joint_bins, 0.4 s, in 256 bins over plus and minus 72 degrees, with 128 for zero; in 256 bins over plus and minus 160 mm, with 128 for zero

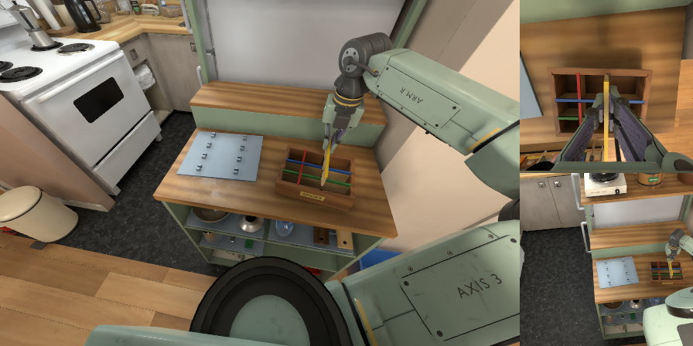R joints 75 109 -79 105 -71 92 43, 683 -153 133, 8 -1 -100, -17 -99 0, 5. Torso joints 619. Camera 232 8 514, 64 7 -77, 11 -99 0

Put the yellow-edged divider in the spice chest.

129 127 127 128 127 127 129 0 128
